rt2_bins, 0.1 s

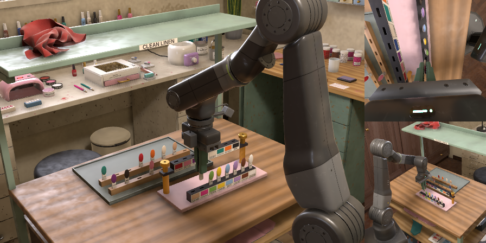R 450 127 102, 0 0 -100, -96 -27 0, 5. Base. Camera -573 523 706, 87 -29 -39, -33 -94 -3

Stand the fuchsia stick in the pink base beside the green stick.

0 128 128 124 128 128 128 254 128 128 128
